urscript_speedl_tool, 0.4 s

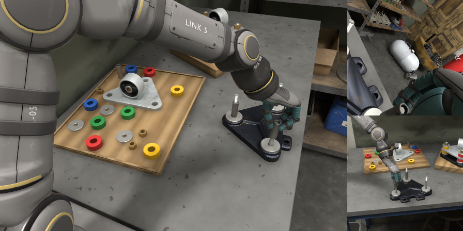R 198 423 423, 0 100 0, 100 0 -3, 8, tips 13 29 105, 20 49 105, 6 50 105. Base. Camera 516, -4 67 74, 100 6 0

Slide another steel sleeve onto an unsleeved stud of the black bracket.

speedl(in_tool([0.000, 0.000, 0.045, 0.00, 0.00, 0.00]), a=5)
rq_move(255)
set_thumb([0.000, 0.000, 0.000])
set_index([0.000, 0.000, 0.000])
set_middle([0.000, 0.000, 0.000])
set_base([0.000, 0.000, 0.000])
